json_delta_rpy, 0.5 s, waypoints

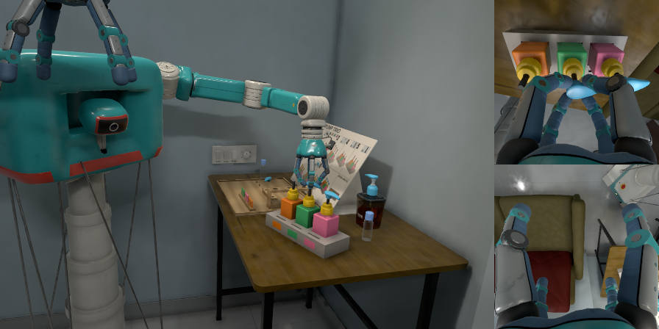R 513 -319 1215, 0 0 -100, 0 100 0, 126, tips 0 -73 123, 72 0 123, 0 72 123, -72 0 123. L 545 353 920, 9 -10 -99, 90 43 4, 22, tips 0 19 123, 16 0 122, 0 -17 123, -19 0 123. Base. Camera 895 -562 1222, -51 82 -26, 84 53 3

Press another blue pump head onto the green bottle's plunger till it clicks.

{"right": {"position": {"x": -0.3, "y": -0.3, "z": 0.0}}, "left": {"position": {"x": 0.9, "y": -0.6, "z": -9.2}, "rotation": {"roll": 0.0, "pitch": -0.2, "yaw": 0.0}, "grip": 0.05, "thumb": {"thumb_x": 0.0, "thumb_y": -12.6, "thumb_z": -5.7}, "index": {"index_x": -13.7, "index_y": 1.0, "index_z": -6.7}, "middle": {"middle_x": -1.0, "middle_y": 16.7, "middle_z": -8.1}, "ring": {"ring_x": 18.5, "ring_y": 1.0, "ring_z": -9.1}}, "base": {"forward": -0.2, "left": 0.1, "turn_left": 0.0}}
